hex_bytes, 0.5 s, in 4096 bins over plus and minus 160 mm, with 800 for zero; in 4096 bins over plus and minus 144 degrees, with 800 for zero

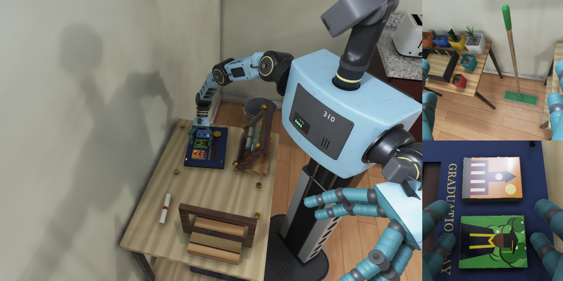R -76 1044 968, -8 76 -64, -99 0 12, 78, tips 19 -47 131, 19 47 131, -19 47 131, -19 -47 131. L 163 382 159, -80 58 -15, -2 24 97, 112, tips 19 66 131, 19 -66 131, -19 -66 131, -19 66 131. Base. Camera 1089, -2 73 68, 100 2 0

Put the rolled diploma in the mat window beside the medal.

C7791191E800800800A748009138028006F38028006F58028009097FD8038067FE800800800000800800800800800800800800800800800800800800800
